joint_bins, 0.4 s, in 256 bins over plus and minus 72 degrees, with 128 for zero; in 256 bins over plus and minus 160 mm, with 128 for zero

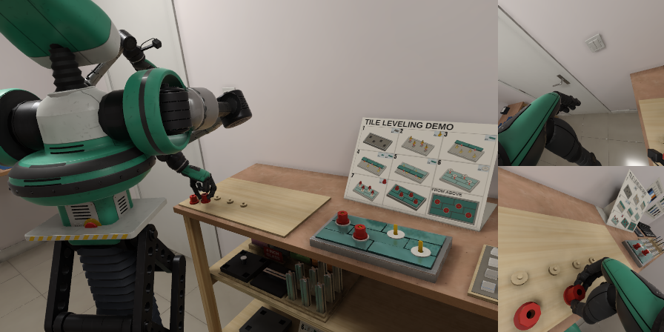R joints 82 21 -112 96 65 -101 161, 411 -110 907, 1 1 -100, 18 -98 -1, 20, tips 15 29 124, 24 65 125, 6 62 125, -10 40 61, -21 39 55. L joints 85 19 -49 87 47 -107 47, 548 61 1295, 0 0 -100, -100 0 0, 96, tips 15 12 123, 21 -106 124, 4 -106 125, -13 -107 122, -28 -104 102. Torso joints 374. Base. Camera -705 -555 1412, 92 21 -33, 18 -97 -13

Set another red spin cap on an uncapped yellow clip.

130 129 129 130 129 127 128 12 128 128 128 128 128 128 128 128 128 128 129 126 128 128 127 128 128 128 128 128 128 128 255 128 128 128 128 128 128 128 128 128 128 128 128 128 128 128 128 128 128 128
